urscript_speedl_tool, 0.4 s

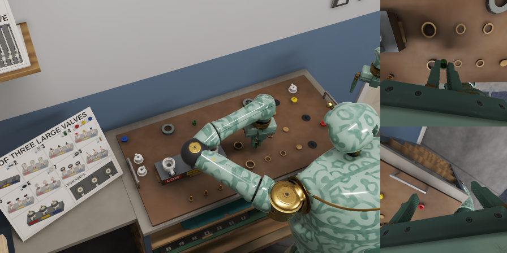R 727 1201 1154, -1 100 0, 93 1 -37, 110. L 258 1245 934, 0 100 1, 99 -1 16, 15. Base. Camera 1348, 0 78 63, 100 -1 0

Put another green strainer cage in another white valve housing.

speedl(in_tool([0.000, 0.000, 0.000, 0.00, 0.00, 0.00]), a=5) # right
rq_move(0) # right
speedl(in_tool([0.027, -0.219, -0.028, 0.00, 0.00, 0.00]), a=5) # left
rq_move(225) # left
set_base([0.000, 0.000, 0.000])
